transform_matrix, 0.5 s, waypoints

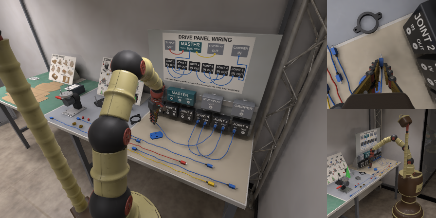R 572 359 59, 3 20 -98, 99 -11 1, 13. Base. Camera -60 -323 736, 62 58 -54, 67 -74 -3
matrix: 0.104 0.994 0.028 0.572 0.975 -0.108 0.196 0.359 0.198 0.007 -0.980 0.059; gripper: 0.013
base: 0.000 0.000 0.000

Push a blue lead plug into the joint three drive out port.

matrix: 0.595 0.795 0.118 0.605 0.780 -0.607 0.153 0.279 0.194 0.001 -0.981 0.082; gripper: 0.000
